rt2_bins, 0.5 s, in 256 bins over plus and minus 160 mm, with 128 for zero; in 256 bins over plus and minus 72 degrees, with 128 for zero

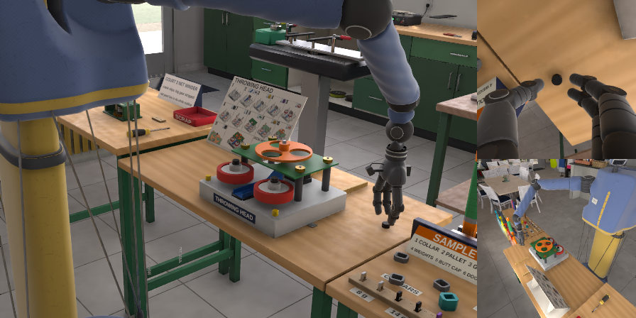R 732 -582 808, 0 0 -100, 49 87 0, 45, tips 0 -34 176, 15 33 178, -15 33 178. Base. Camera -515 -1518 1548, 55 75 -36, 81 -58 3

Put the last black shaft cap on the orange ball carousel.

0 128 125 111 128 127 128 222 128 138 128 128 118 128 128 119 128 128 128 128
